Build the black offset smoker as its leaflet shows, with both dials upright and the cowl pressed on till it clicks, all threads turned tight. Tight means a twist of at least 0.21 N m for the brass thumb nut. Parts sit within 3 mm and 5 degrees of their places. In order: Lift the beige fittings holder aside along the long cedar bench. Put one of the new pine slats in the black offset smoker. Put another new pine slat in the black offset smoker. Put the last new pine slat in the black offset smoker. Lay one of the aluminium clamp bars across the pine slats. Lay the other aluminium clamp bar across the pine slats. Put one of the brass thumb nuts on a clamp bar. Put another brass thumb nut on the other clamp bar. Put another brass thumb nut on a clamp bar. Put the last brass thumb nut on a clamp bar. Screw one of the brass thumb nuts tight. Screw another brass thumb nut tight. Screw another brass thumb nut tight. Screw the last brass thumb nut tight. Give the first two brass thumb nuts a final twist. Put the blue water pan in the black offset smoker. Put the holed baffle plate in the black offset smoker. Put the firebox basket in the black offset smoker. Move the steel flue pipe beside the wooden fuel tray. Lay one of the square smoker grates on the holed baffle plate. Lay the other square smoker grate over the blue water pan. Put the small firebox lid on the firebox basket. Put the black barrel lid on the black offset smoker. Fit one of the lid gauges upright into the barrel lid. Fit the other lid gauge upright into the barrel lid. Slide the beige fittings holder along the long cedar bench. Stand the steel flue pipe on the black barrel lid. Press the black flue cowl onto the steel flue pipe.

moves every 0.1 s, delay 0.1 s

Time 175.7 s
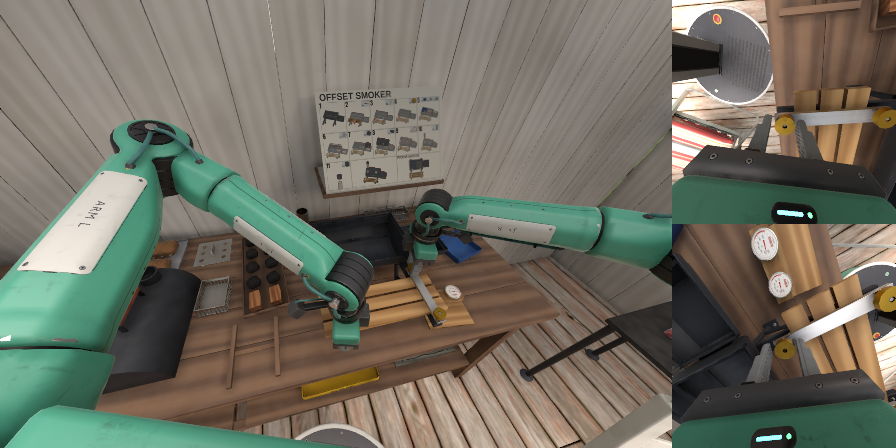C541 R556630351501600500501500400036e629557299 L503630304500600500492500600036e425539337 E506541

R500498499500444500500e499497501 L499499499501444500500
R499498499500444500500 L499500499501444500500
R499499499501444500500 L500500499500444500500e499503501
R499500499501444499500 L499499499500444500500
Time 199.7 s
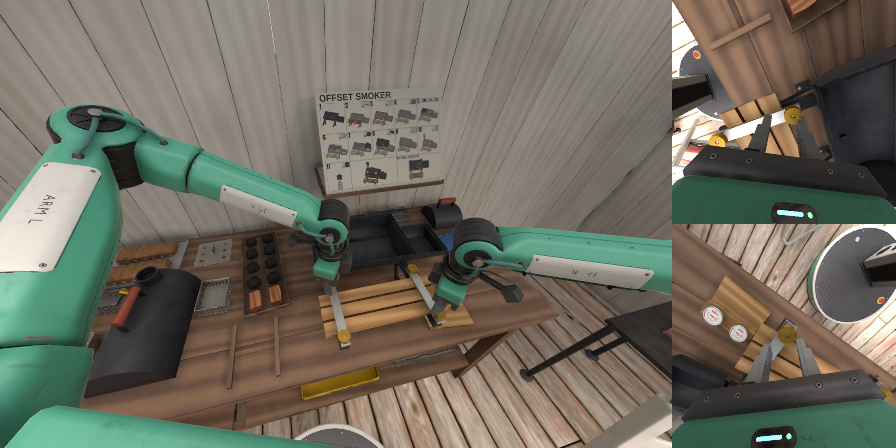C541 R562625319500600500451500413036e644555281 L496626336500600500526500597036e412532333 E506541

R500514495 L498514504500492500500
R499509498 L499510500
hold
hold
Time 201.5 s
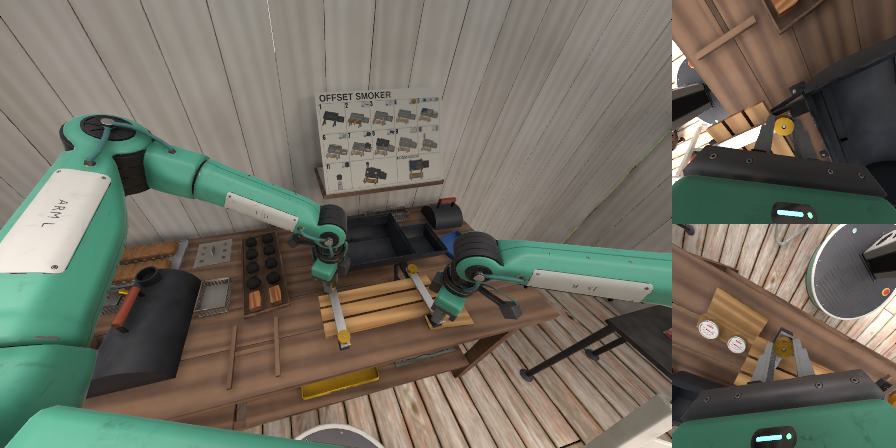C541 R563631317500600501434501425026e645558279 L495631338500600501545500589026e412536333 E506541

hold
hold
hold
hold
L499499499500512500500e502498500
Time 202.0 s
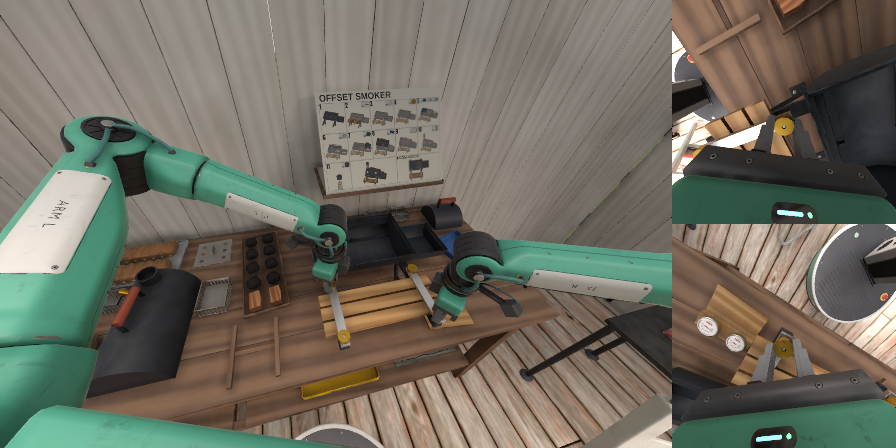C541 R563631317500600501442501419026e645559280 L495631338499600500534500594026e411537334 E506541

L499499499500524500500
L499499499500530500500
L499499499500495500500
hold
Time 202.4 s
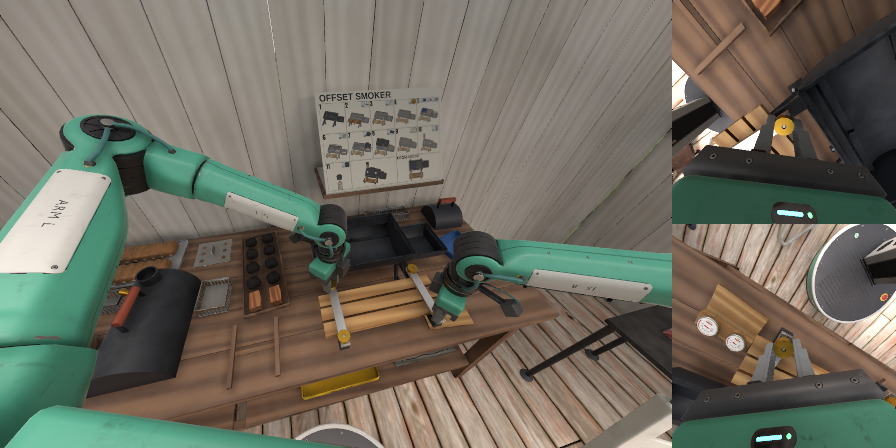C541 R563631317500600501442501419026e645559280 L495631338500600501559500581026e411536334 E506541

hold
hold
hold
R499499499500509500500 L499499499500508500500
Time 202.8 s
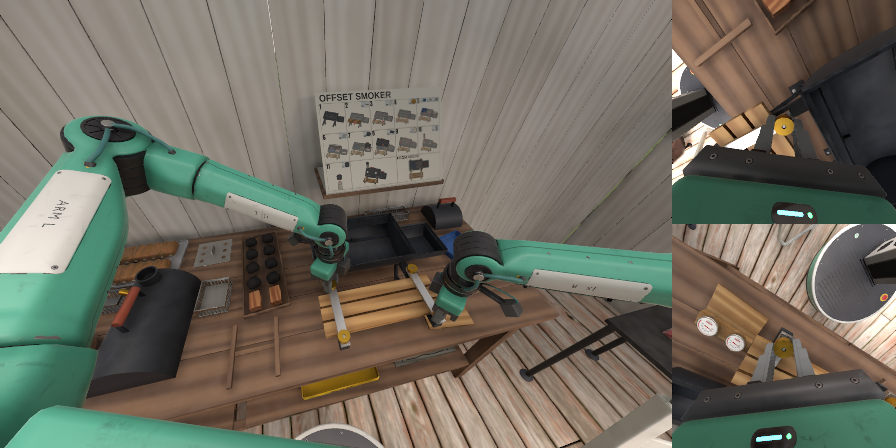C541 R563631317500600501442501419026e645559280 L495631338499600501546500589026e411537334 E506541

R499499499500516500500 L499499499500516500500e501500500
R499499499500513500500 L499499499500513500500
hold
L499499499500502500500
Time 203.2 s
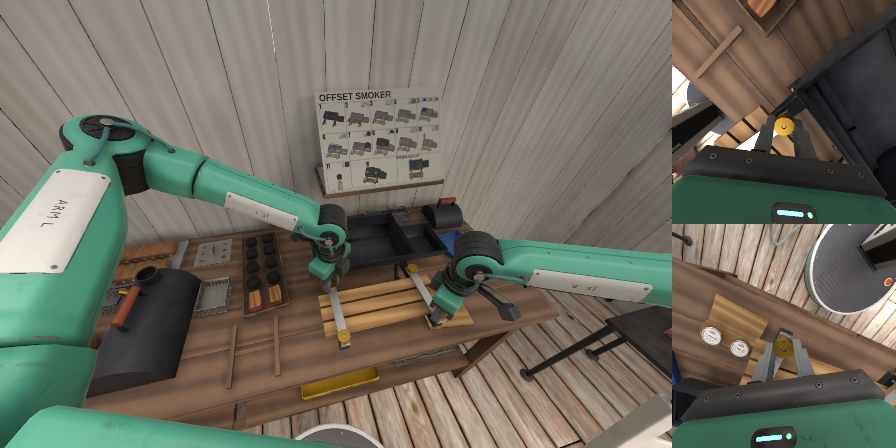C541 R563631317500600501431501428026e645559279 L495631338500600501558500582026e411536334 E506541

hold
R499499499500501500510 L499499499500501500510
hold
hold
R499499499500501500500
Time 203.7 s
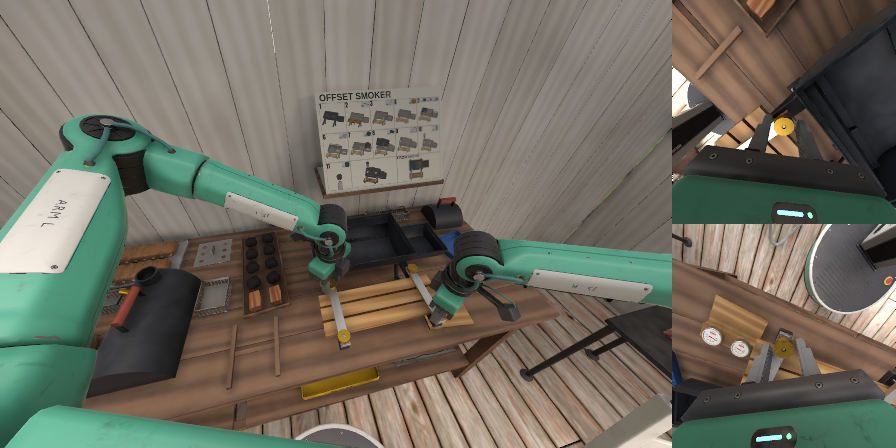C541 R563631317500600501430501428036e646559279 L495631338499600501558500581036e412536334 E506541

R500498500 L499497499500501500500
R504489504 L496487499500502500500
R510483510 L491475500500504500500
R521492520500502500500 L480466500500509500500
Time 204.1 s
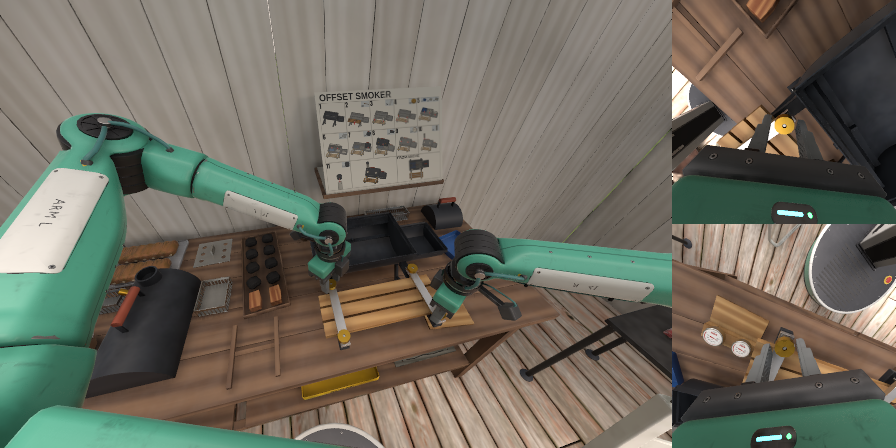C541 R563629318500600501430500429036e646559279 L494629338499600500560500580036e411535333 E506541

R532505531500505499490 L470463501500514500500
R536514534500506499500e504503493 L465463502500516499500e460484479
R536517535500505500500e502504496 L462465502500516500500
R534518535500505500500e500506500 L461465502500516500500
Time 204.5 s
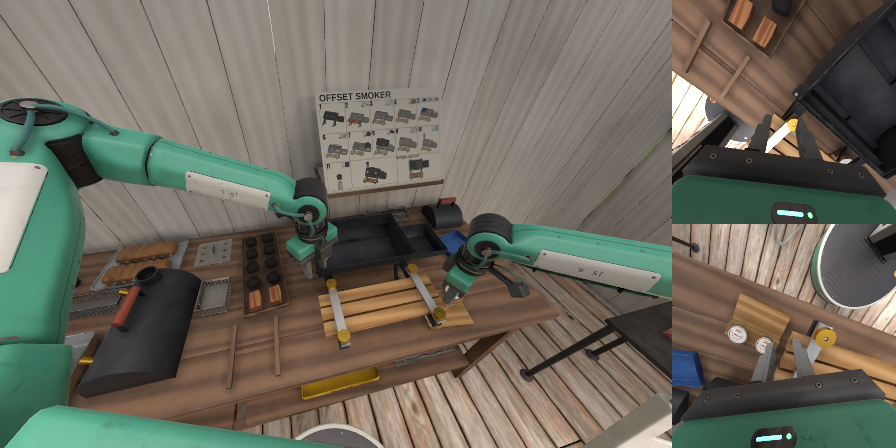C541 R575630329500600500426500433026e648559275 L483614339500600501573499568036e397528326 E506541

R533518535501506499500e498505504 L461465502500516500500
R532516538501506499500 L461465501500517500500
R531514540500506500500 L462465501499517501500
R529513541500506500500 L462465502499516501500
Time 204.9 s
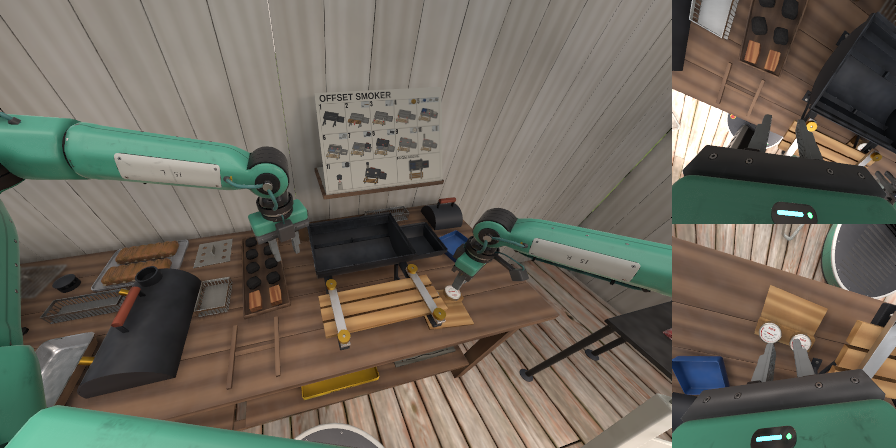C541 R591638345500600500420500439026e648561276 L467599340501600501588499548036e379525314 E506541

R527512543501506499500 L462466503500516500500
R522510546501506499500 L462466502500516500500e474500473
R517509548501505499500 L462465501500516501500e477499474
R512508550501505500500 L462465502500516501500e480501476
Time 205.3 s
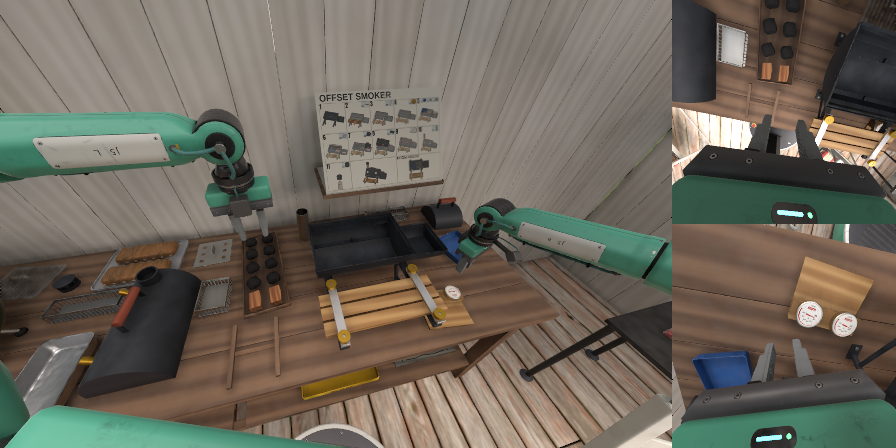C541 R603643364500600499415500447026e643564284 L451584341501600500597499526036e366525302 E506541

R507507551501506500500 L462465502500516501500
R503506551500505499500 L463466502500516500500
R501504549500504499500 L465468501500515500500
R499503540 L472474501500512501500
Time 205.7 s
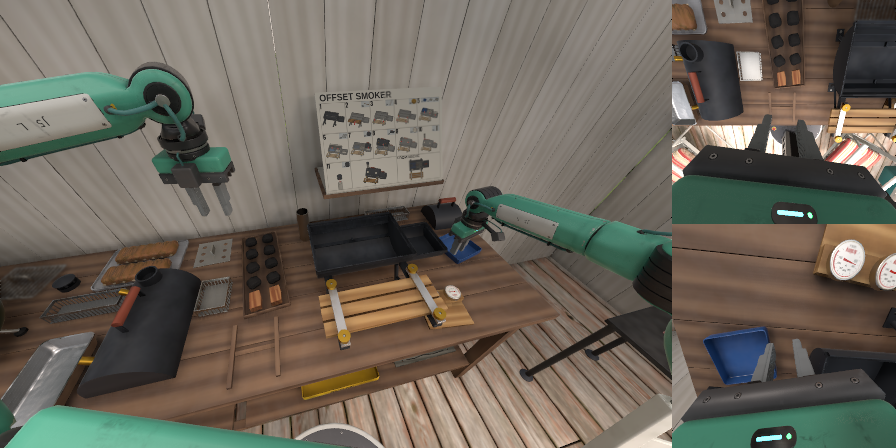C541 R607646385500600499411500454026e629568299 L434569342501600500600499502036e357527291 E506541

R499503529 L480481500500509501500
R499501515 L490489499
hold
R500499499
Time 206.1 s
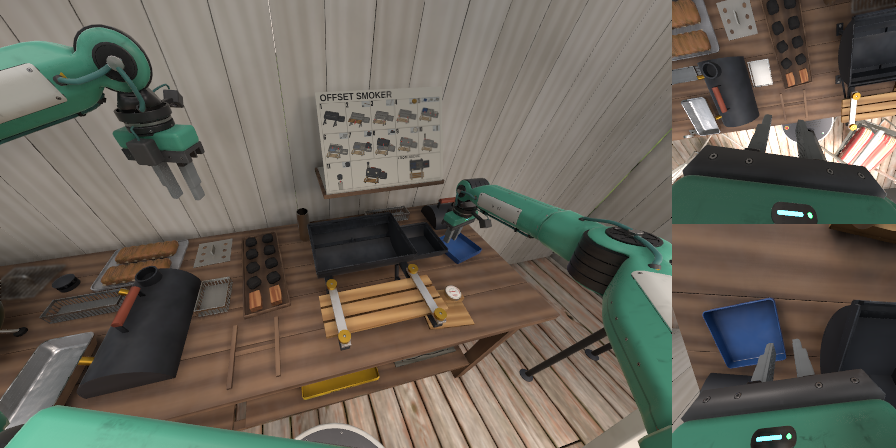C541 R607648398500600499411500455026e616572309 L425561343501600500599499488036e354528287 E506541

R500499499501501500500
hold
L500499499
hold
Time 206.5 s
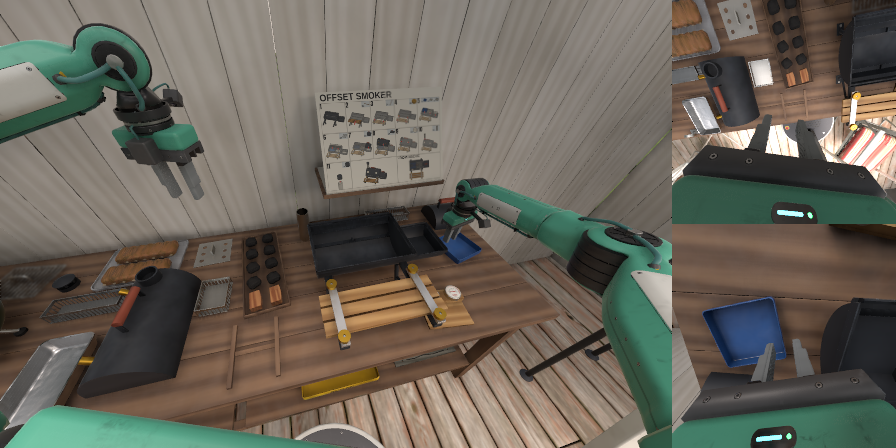C541 R607648399500600499410500456026e616572309 L425561343500600500599500489036e354528287 E506541

hold
R501499498 L501499498
L502499498
hold
hold
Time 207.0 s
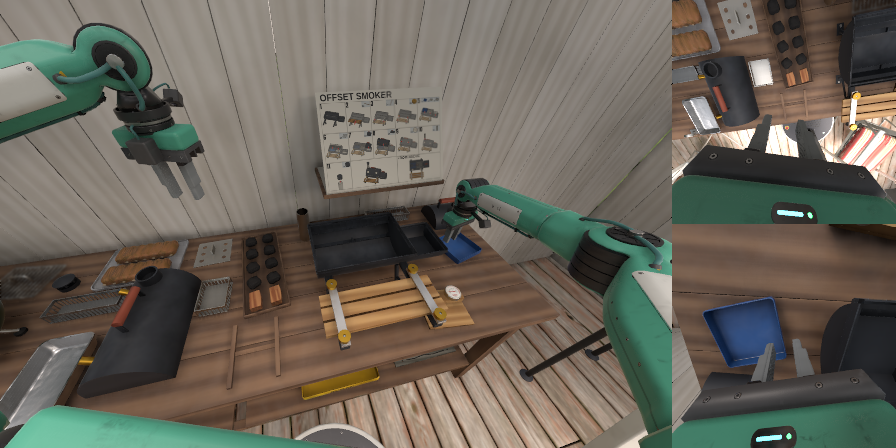C541 R607648399501600500410500456026e616572308 L426561342500600500599500489036e354528287 E506541

L500499499
hold
R502506498
R505518497500499500500
R506529496
R504534496500499500500
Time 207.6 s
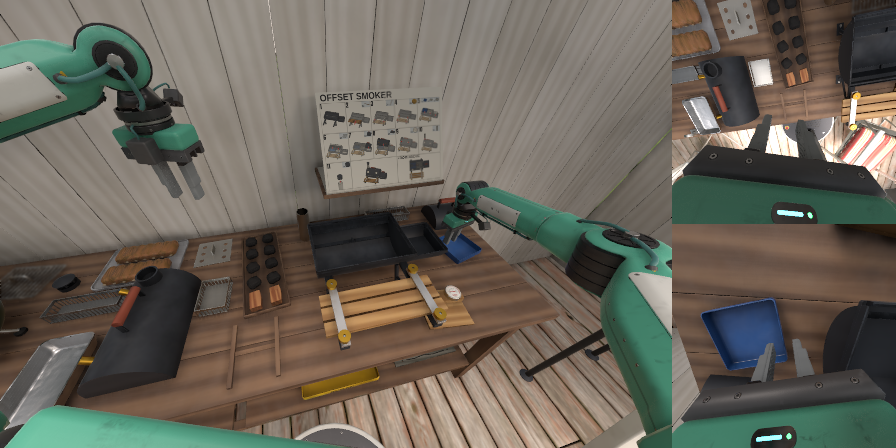C541 R608651398500600500410500456026e616573309 L426561343500600500599500489036e355528287 E506541

R502530497
R501522498
R501512498
R500504498
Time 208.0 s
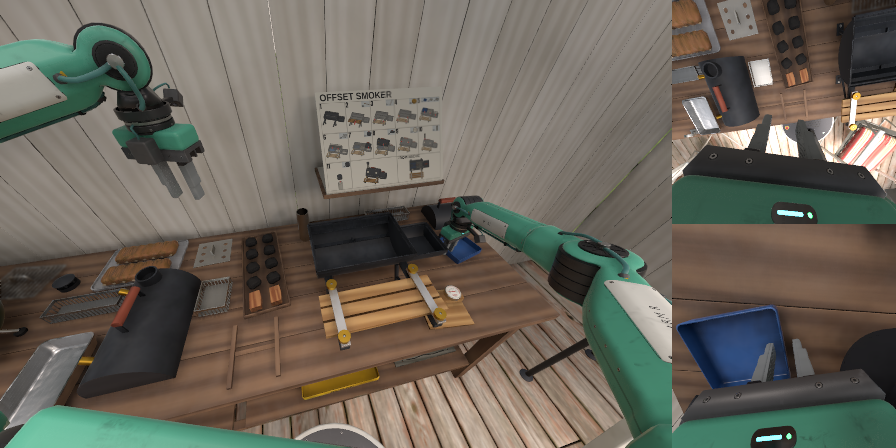C541 R609664398500600499411500455026e612581309 L426561343500600500599500489036e354528287 E506541

hold
R500499499500500500474
hold
hold
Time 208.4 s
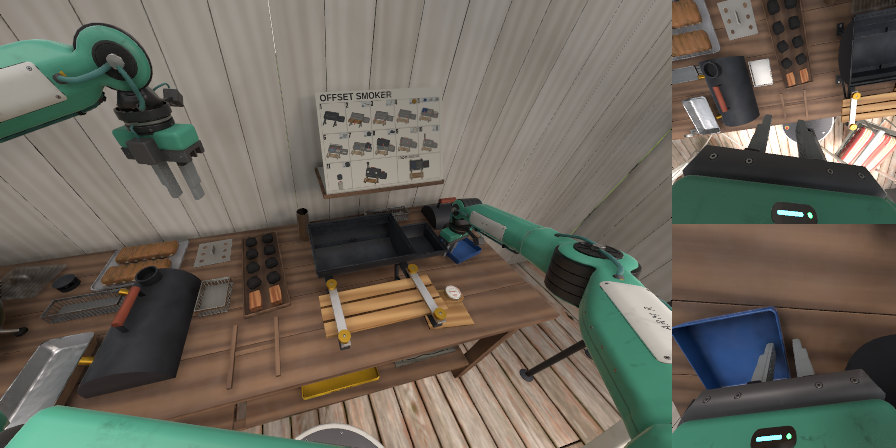C541 R610665398500600499411500455025e611581309 L426561343500600500599500489036e354528287 E506541

hold
hold
hold
R500484498500497500500
R500469499500493500500
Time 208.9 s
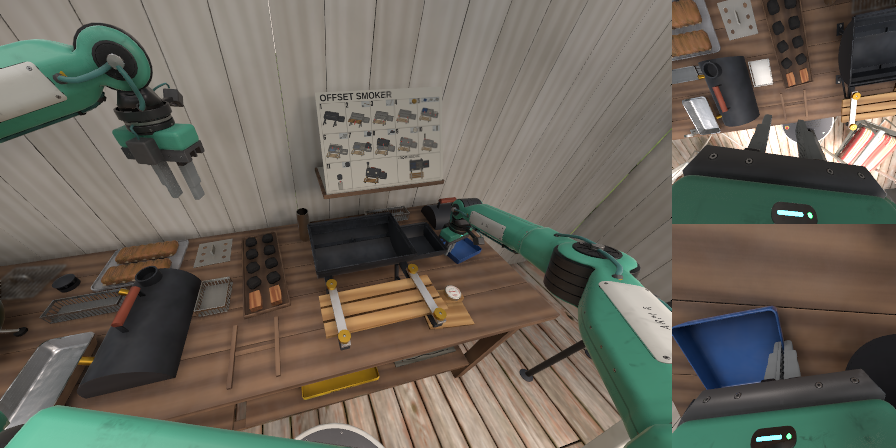C541 R610665398501600499411500455003e611581309 L426561343500600500599500489036e354528287 E506541

R501457499501484500500
R500453499501475500500
R501451499500470500500
R500451499500469500500
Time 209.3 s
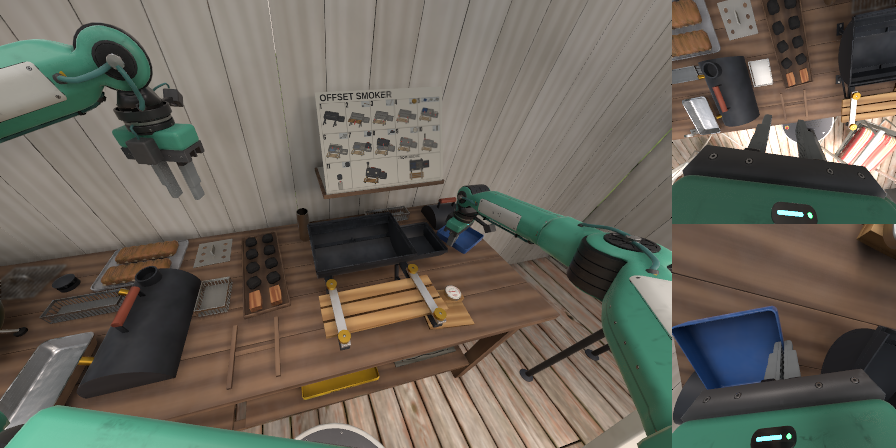C541 R609650398500600500423500436003e618573307 L426561342500600500599500489036e354528287 E506541

R497452499500470500500e504476499
R493453498500470500500e501475502
R483458495500470500500
R473464493500470500500
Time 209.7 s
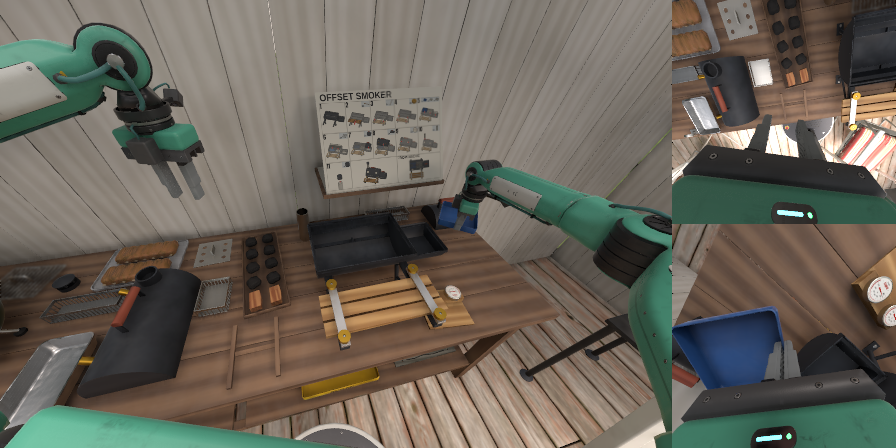C541 R608630397500600500460500408003e621562306 L426561343500600500599500489036e354528287 E506541

R464476491500470500500
R458486491501470500500
R454494490501470500500
R454496489500470500500
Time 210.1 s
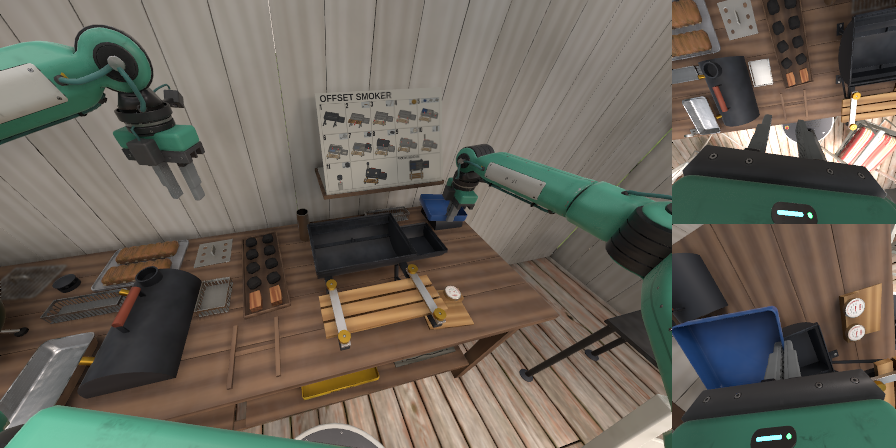C541 R594620394501600500504500400003e621557306 L426561343500600500599500489036e354528287 E506541

R454498489500470500500
R454498489500470501500
R454498489500470501500
R454498489501470500500
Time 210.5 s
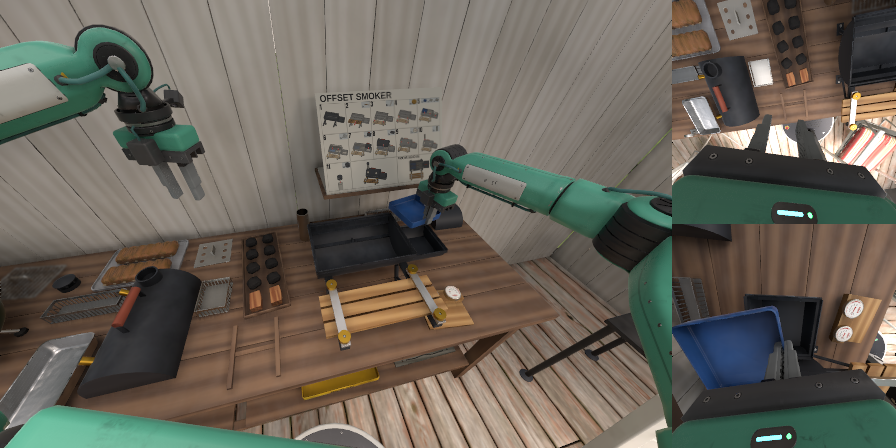C541 R574619391501600500548499412003e617557309 L426561343500600500599500489036e354528287 E506541

R454498489501470500500
R455498489500470501500
R455498489500470501500
R454499489501470501500
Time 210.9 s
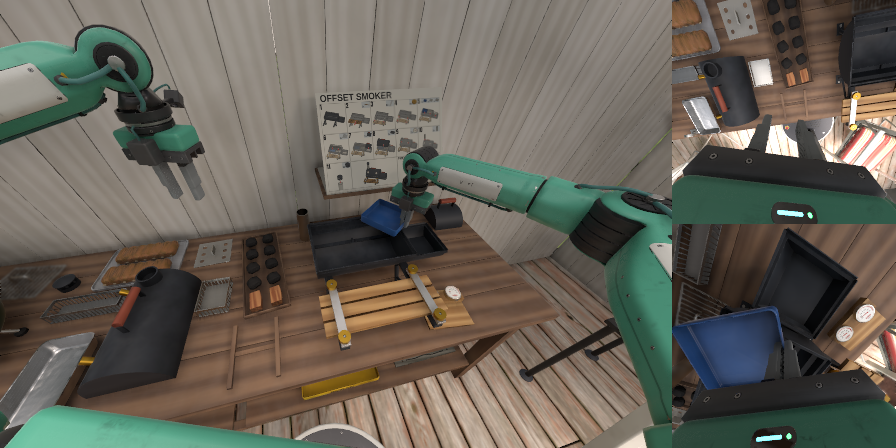C541 R554619387501600500582499442003e610557313 L426561343500600500599500489036e355528287 E506541

R454498489501471501500e475498512
R455498489500471501500
R456497489500470500500
R457498490501471500500
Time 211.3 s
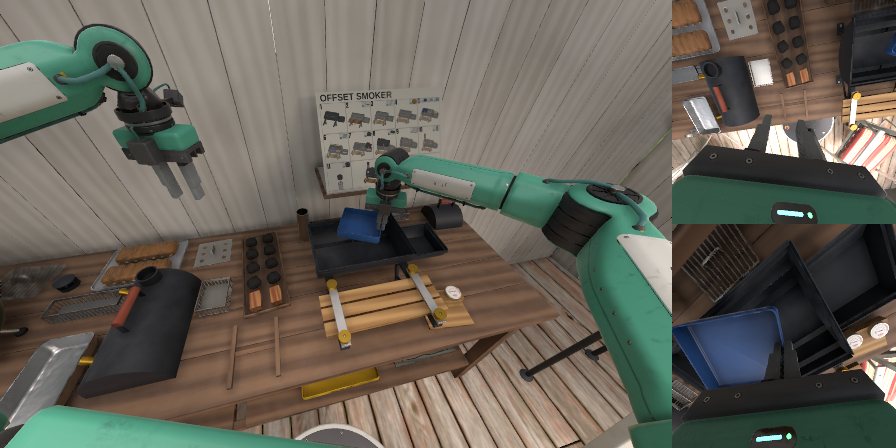C541 R534618383500600500599500484003e600556318 L426561343500600500599500489036e355528287 E506541

R463499491501476501500
R472499493500481501500
R486498495500490501500
R496498497500497501500
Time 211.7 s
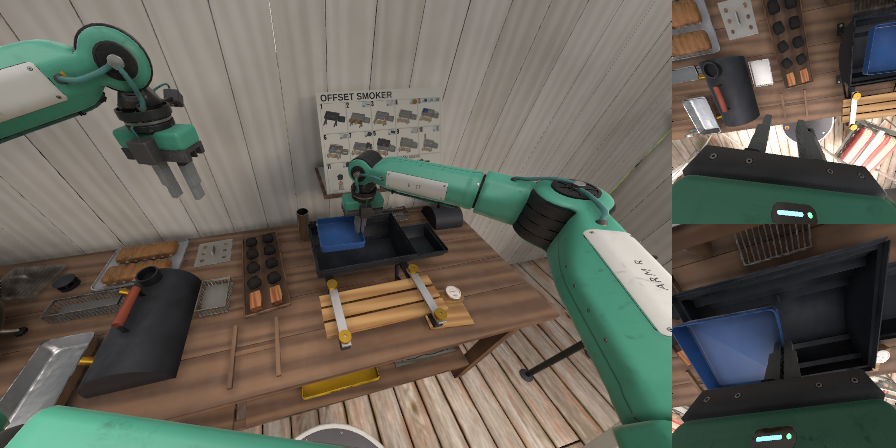C541 R518618379500600500598500521003e591556322 L426561343500600500599500489036e355528287 E506541

hold
hold
hold
hold
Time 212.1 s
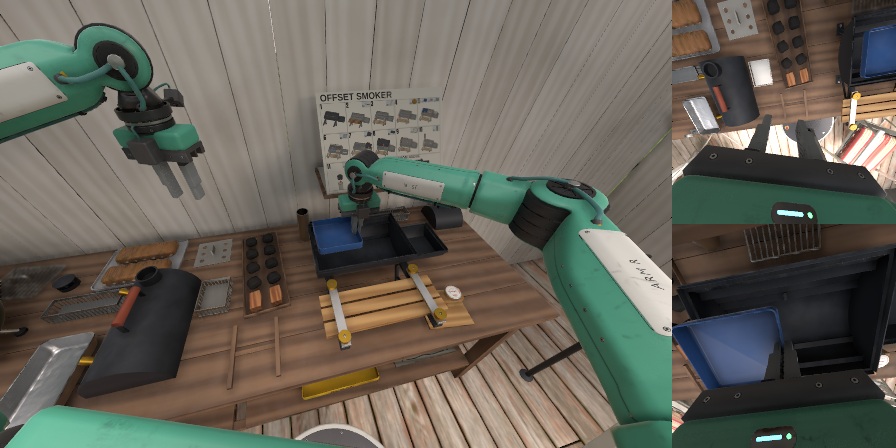C541 R517618379500600500597500523003e590557322 L426561343500600500599500489036e355528287 E506541

R501513500
R501529501500501499500
R502541501
R501542501501501499500
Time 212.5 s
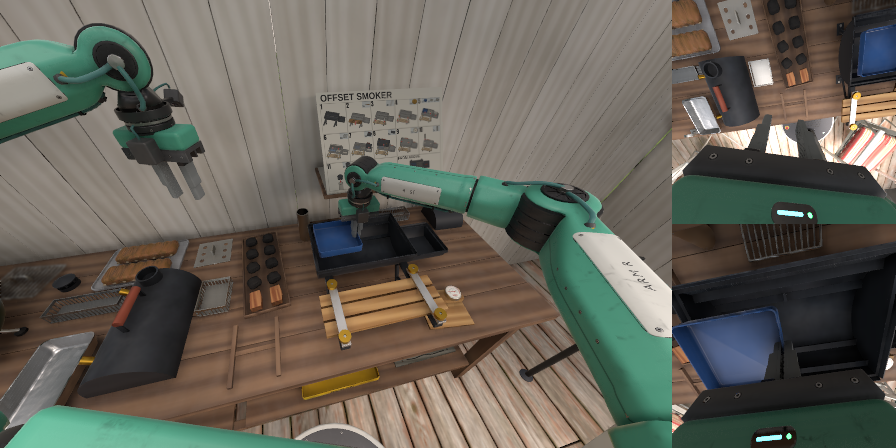C541 R517624380501600500597499523003e589560322 L426561343500600500599500489036e355528287 E506541

R501534499
R501523498
R501513498500500501500
R501508499
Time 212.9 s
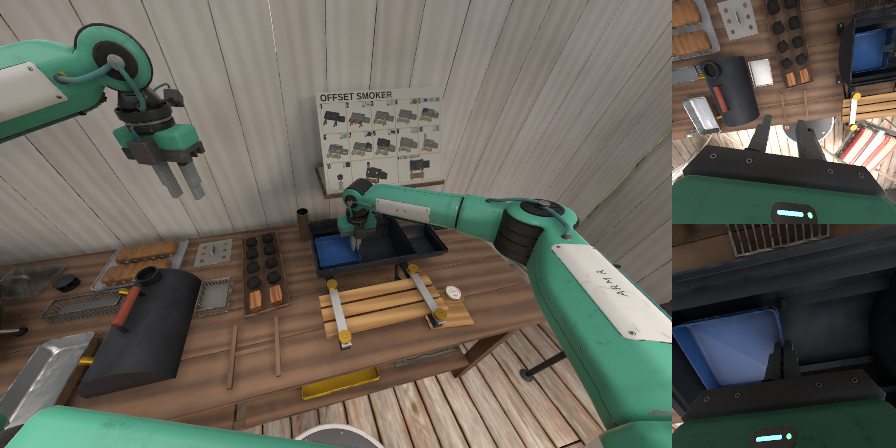C541 R517640380502600501598498522003e587567322 L426561343500600500599500489036e355528287 E506541

R501504499
hold
hold
hold
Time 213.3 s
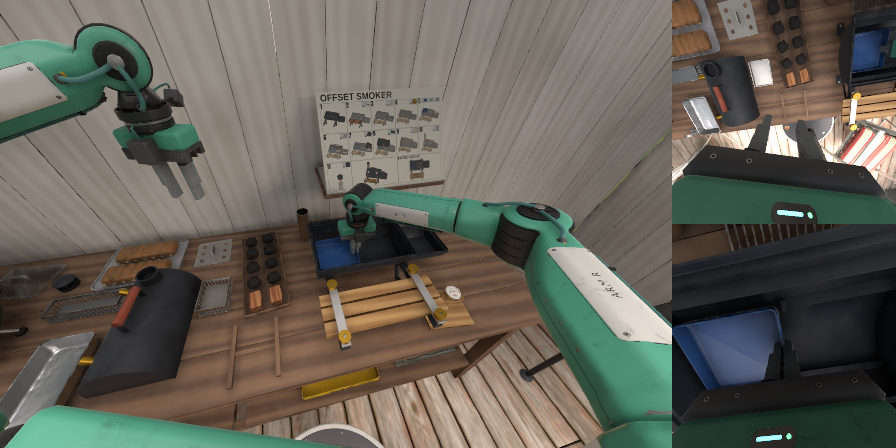C541 R517642380501600501598498522003e587569322 L426561343500600500599500489036e355528287 E506541

R501499499500500500516
hold
hold
hold
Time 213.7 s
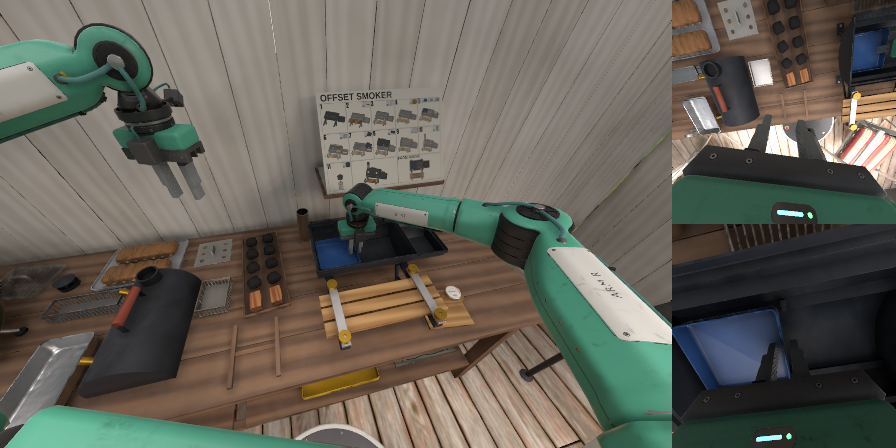C541 R517642380502600500598498522019e587569322 L426561343500600500599500489036e355528287 E506541

R501491499 L498504503500500500494
R503477498 L492515509500498500500e499505501
R509465493 L486526516500497500500e497509500
R520460486500501500500 L481534522500496500500e497513502
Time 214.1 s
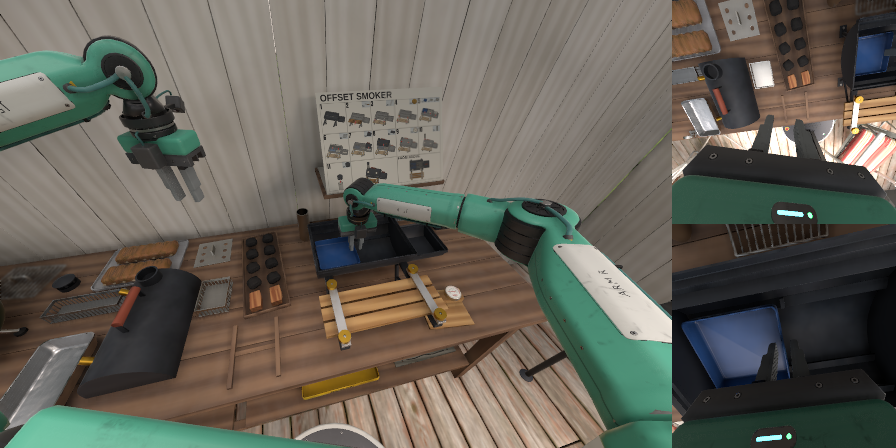C541 R518636380502600501598498522019e588567322 L423566346500600500600500490030e354529287 E506541

R529460480500502500500 L479538525500495500500e497515503
R535463477500502500500 L479539525500495500500e498514504
R537466475500502500500 L478539525501495500500
R537467475499502500500 L478539525501495501500
